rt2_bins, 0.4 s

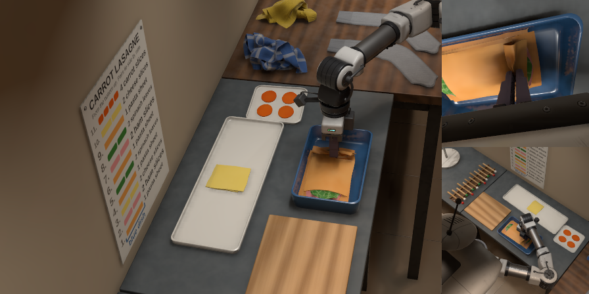R 605 -20 842, -1 2 -100, 6 -100 -2, 5. Base. Camera 403 1284 1980, 27 -72 -64, -96 -28 -9

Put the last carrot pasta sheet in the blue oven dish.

0 128 127 124 128 128 128 255 128 128 128
